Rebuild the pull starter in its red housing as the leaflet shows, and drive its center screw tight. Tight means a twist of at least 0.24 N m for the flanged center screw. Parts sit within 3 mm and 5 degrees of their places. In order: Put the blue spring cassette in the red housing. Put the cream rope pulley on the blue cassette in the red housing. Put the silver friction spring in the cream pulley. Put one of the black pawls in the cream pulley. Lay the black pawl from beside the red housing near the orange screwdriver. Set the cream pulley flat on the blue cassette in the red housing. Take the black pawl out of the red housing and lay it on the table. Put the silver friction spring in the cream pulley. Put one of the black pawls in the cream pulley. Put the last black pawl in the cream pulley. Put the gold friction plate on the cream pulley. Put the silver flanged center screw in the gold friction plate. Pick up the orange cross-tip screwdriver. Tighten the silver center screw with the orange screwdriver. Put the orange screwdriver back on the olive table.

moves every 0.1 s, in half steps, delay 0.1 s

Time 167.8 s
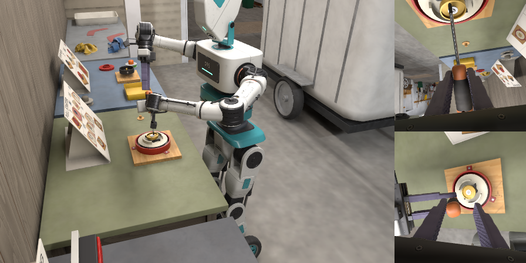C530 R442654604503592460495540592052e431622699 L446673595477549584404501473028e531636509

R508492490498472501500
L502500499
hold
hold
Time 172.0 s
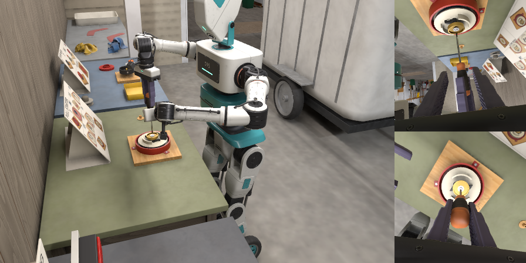C530 R447667591500600500431500572029e434617664 L457666562473547584405500470048e549635503

hold
hold
R501506498501500502500
R503514497
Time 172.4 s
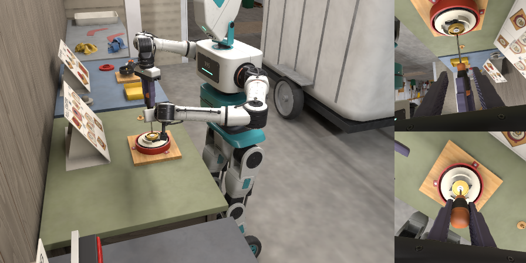C530 R447667591500600500430500572029e434616664 L457666562474547584405500470048e550635503

R501516498
R500514500
R500510500
hold
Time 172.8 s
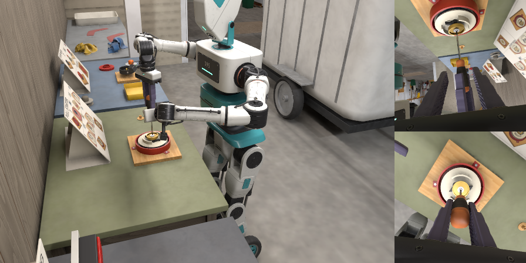C530 R448670591500600500430500572029e434617663 L457666562473547584405500470048e550635503

hold
R498506501500544500500
R498506499500590500500
R498508499500606500500
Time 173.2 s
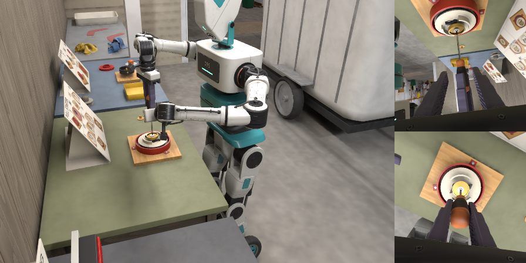C530 R448670591500600500448500586029e434617663 L457666562473547584405500470048e550635503

R498506499500608500500
R498506501500608500500
R498508501498606501500
R498508501498606501500e502484508
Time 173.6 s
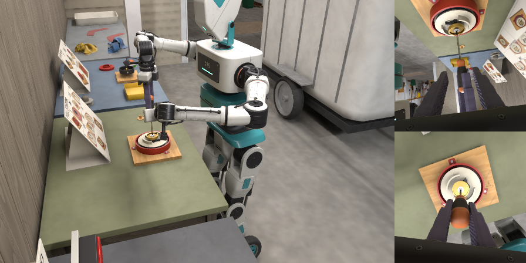C530 R447670591500600500527500596029e435615664 L457666562473547584405500470048e550635503

R496508501500608500500e504482507
R496506501500608500500e504486505
R498506501500606500500
R498506501500606500500
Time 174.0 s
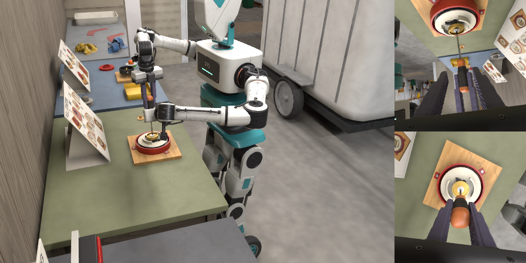C530 R447670591500600500588500547029e436611665 L457666562473547584405500470048e550636503

R499506502500608500500
R499506502500608500500
R499506502501608502500e508478506
R501506502501606502500
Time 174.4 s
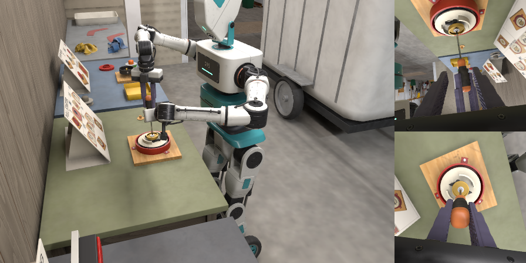C530 R447670591501600500595499468029e436608666 L457666562473547584405500470048e550635503

R501506502501606502500
R500506500500608500500
R500506500500608500500
R500506500500606500500
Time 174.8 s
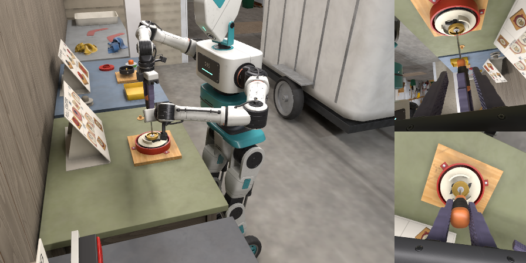C530 R447670592500600500542500409029e438603666 L457666562473547584405500470048e550636503

R500506500500606500500e513472501
R500506500500608500500
R502504499501600502500
R502496499501562502500
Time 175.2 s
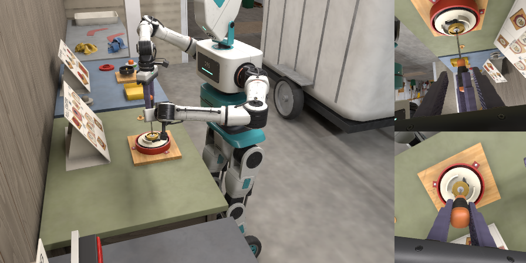C530 R447670592500600500464500407029e441598667 L457666562473547584405500470048e550635503

R500488500500514500500
R498488501500456500500
R498494501500408500500
R498500501500390500500
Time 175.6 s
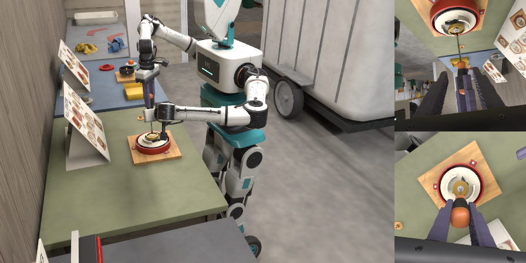C530 R447669592500600500471500404029e442596667 L457666562474547584405500470048e550635503

R498500499500388500500
R498500499500386500500
R498500501500386500500
R500500500498388501500
